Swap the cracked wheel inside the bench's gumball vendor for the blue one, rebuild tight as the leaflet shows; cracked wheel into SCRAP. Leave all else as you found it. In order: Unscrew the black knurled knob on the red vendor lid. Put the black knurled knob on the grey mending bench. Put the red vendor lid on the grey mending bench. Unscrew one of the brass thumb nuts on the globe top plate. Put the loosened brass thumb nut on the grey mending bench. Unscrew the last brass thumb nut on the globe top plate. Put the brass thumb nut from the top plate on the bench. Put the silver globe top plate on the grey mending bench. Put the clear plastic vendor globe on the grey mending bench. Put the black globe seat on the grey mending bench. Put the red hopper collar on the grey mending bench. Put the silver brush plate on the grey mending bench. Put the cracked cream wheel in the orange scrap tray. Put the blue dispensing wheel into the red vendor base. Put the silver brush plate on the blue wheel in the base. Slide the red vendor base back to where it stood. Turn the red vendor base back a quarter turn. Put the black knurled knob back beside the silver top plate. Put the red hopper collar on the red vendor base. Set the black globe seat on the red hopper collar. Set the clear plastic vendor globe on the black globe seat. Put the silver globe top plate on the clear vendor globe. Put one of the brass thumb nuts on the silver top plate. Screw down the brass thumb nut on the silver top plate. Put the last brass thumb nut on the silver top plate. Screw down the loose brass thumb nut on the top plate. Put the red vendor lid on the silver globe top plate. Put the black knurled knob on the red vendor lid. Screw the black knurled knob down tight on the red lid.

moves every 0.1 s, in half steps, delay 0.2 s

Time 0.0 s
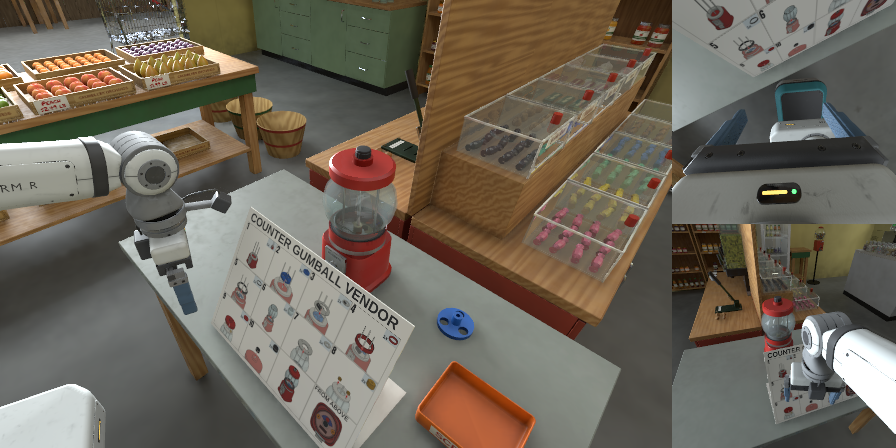C539 R433617360500600499540499409110e366545298

hold
R500498500
R500492500e500492500
R500482500e500482500
R500474500e500472500
R500468500e500466500
R500460500e500460500
R500452500e500458500
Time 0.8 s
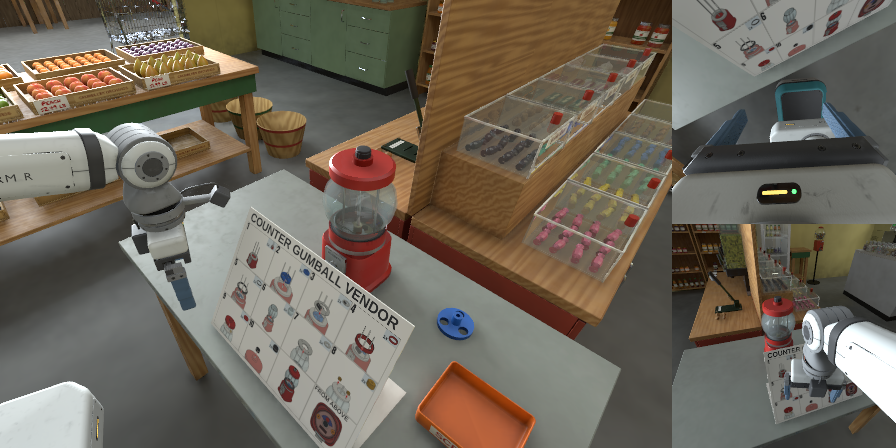C539 R433613360500600499540499409110e366541298

R500446500e499458498
R500452500e499458498
R500456500e500458500
R500458500e500458500
R500458500e500458500
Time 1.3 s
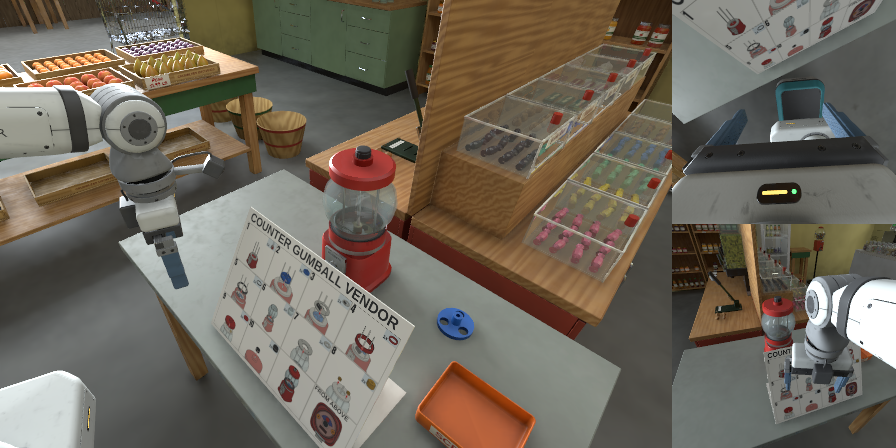C539 R433600360501600500540499409110e366530297

R500460500e500458500
R500460500e500458500
R500458500e500458500
R500458500e500458500
R500460500e500458500
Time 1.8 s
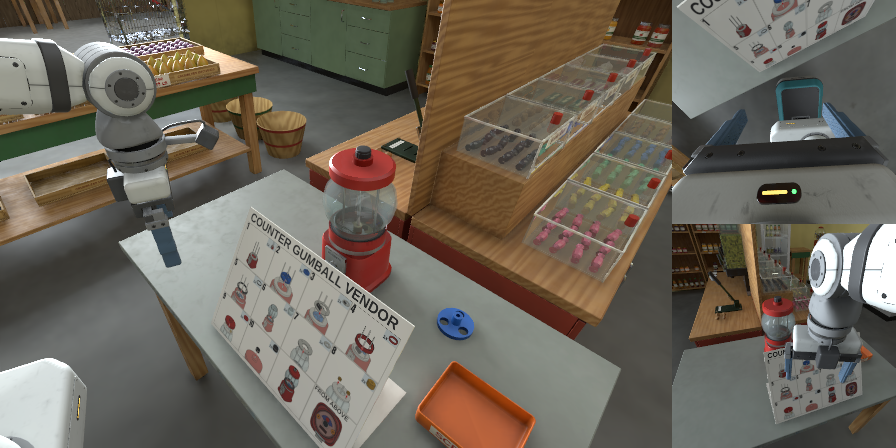C539 R433589360500600499540499409110e366519297

R500458500e500458500
R500458500e500458500
R500458500e500458500
R500460500e500458500
R500458500e500458500
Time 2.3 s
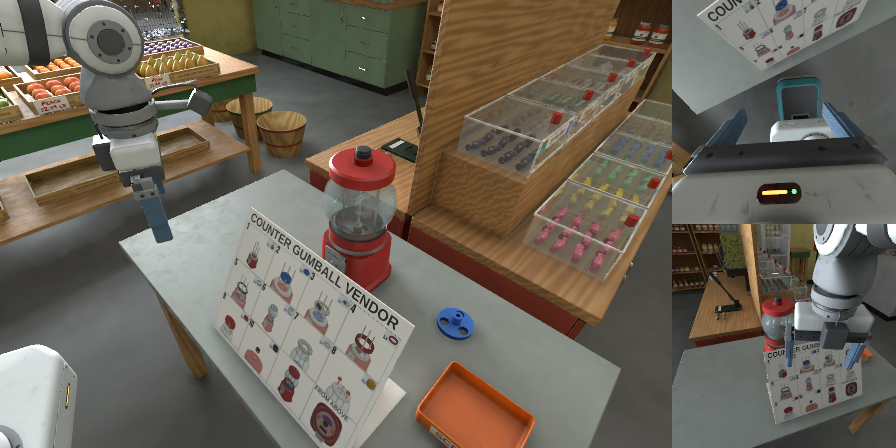C539 R433578360500600499540499409110e366507298

R500456500e500458500
R500458500e500458500
R500460500e500458500
R500458500e500458500
R500458500e500458500
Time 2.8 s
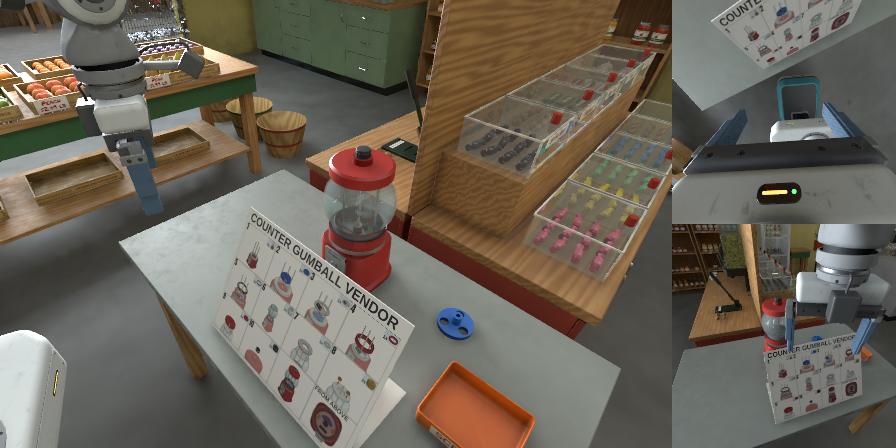C539 R433566360500600499540499409110e366496298

R499458498e500458500
R499458498e500458500
R500458500e500458500
R500458500e500458500
R500458500e500458500
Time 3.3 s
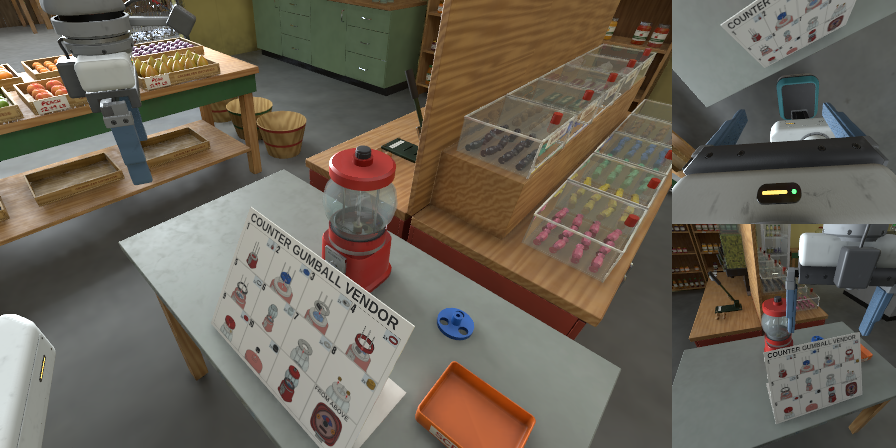C539 R433555360500600499540499409110e366485297

R500462500e500458500
R500470500e501458502
R500478500e501468502
R500486500e500484500
hold
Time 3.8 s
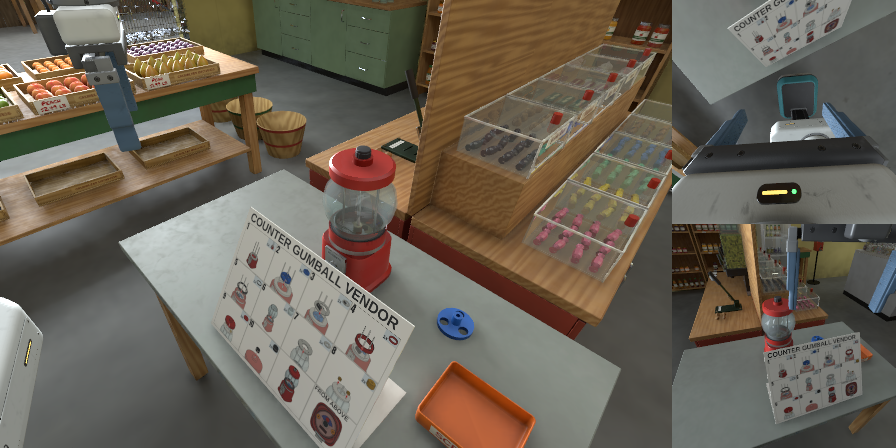C539 R433545360500600499540499409110e366473298

hold
R510502505502498496500
R520504512503494492500
R537512521508488485500
R552520530513482478500
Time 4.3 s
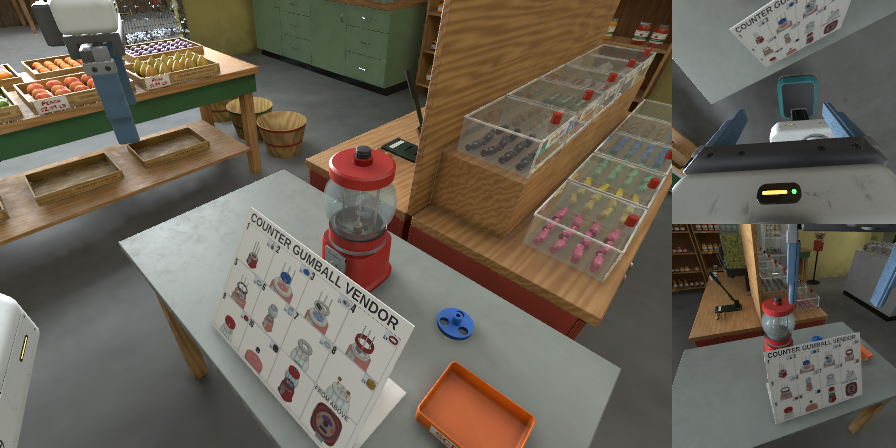C539 R434543360502600500541499409110e366471298

R566530538518478472500
R575538541520476468500
R569540538519478470500
R557536533517482477500
R538524523513488484500
